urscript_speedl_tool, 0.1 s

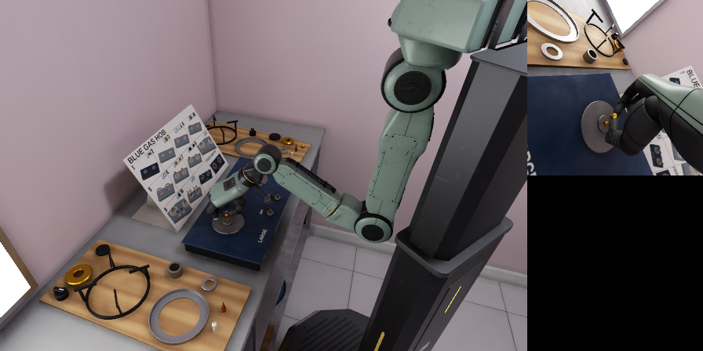R -113 771 800, -6 97 24, -97 -1 -22, 2, tips 23 41 128, 24 70 130, 8 54 76, -13 51 68. Base. Camera 865, 1 61 80, 100 -1 0

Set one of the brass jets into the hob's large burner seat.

speedl(in_tool([-0.005, -0.009, 0.000, 0.00, 0.00, 0.00]), a=5)
rq_move(255)
set_thumb([0.000, 0.000, 0.000])
set_index([0.000, 0.000, 0.000])
set_middle([0.000, 0.000, 0.000])
set_ring([0.000, 0.000, 0.000])
set_base([0.000, 0.000, 0.00])
